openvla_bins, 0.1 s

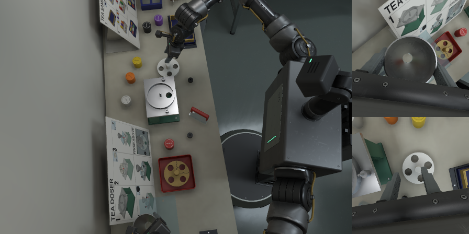R -43 -298 1325, -34 32 88, -5 -94 33, 45. L -103 377 932, -30 0 95, 70 -68 22, 89. Camera 2114, -2 -32 -95

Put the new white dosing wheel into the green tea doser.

128 130 145 128 130 133 103 128 128 128 128 128 128 171
